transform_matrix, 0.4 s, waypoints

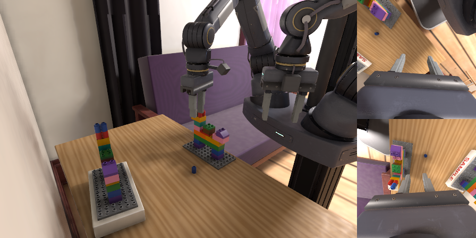R 473 -1 200, -1 0 -100, 83 55 -1, 33. L 322 180 235, 0 0 -100, -85 53 0, 59. Base. Camera 721 558 455, -29 -86 -42, -95 32 -1
right matrix: -0.551 0.834 -0.006 0.473 0.834 0.551 -0.003 -0.001 0.001 -0.006 -1.000 0.200; gripper: 0.033
left matrix: -0.534 -0.846 0.000 0.322 -0.846 0.534 0.002 0.180 -0.002 0.001 -1.000 0.235; gripper: 0.059
base: 0.000 0.000 0.000

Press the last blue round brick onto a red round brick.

right matrix: -0.754 0.656 0.003 0.495 0.656 0.754 0.004 0.045 0.000 0.005 -1.000 0.054
left matrix: -0.534 -0.846 -0.001 0.322 -0.846 0.534 0.001 0.180 -0.001 0.002 -1.000 0.235
